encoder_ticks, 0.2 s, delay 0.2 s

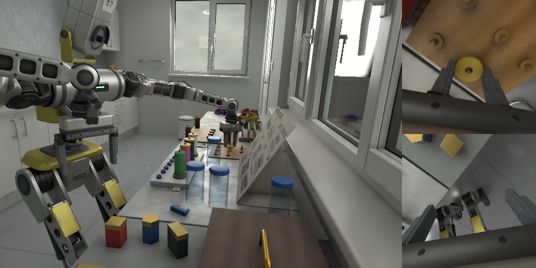R joints 129 58 -125 123 -74 79 -106, 361 -240 181, 0 0 -100, -30 -95 0, 110. L joints 48 79 -58 61 88 -78 -60, 369 629 26, 0 0 -100, -64 -77 0, 42. Torso joints 326. Base. Camera 895 -660 420, -46 85 -24, 87 49 3
3516,2712,626,3445,1210,2951,842,110,2589,2945,1388,2736,3050,1166,1362,42,326,0,0,2048

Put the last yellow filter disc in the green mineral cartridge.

3516,2713,626,3445,1210,2951,842,110,2628,3010,1422,2886,3044,1081,1447,32,326,0,0,2048
